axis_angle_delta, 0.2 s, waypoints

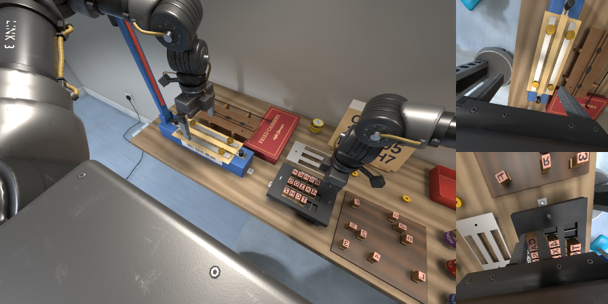R 510 -84 78, 0 0 -100, -100 1 0, 19. L 431 331 209, 0 0 -100, 100 -2 0, 110. Base. Camera 114 38 621, 52 31 -80, 51 -86 0

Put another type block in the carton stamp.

right position: 0.0 0.0 -0.7; rotation: 0.14 -0.23 0.96 0.4; gripper: 0.0
left position: 0.0 0.0 0.0; rotation: -0.72 0.44 0.53 0.3
base: 0.0 0.0 0.0
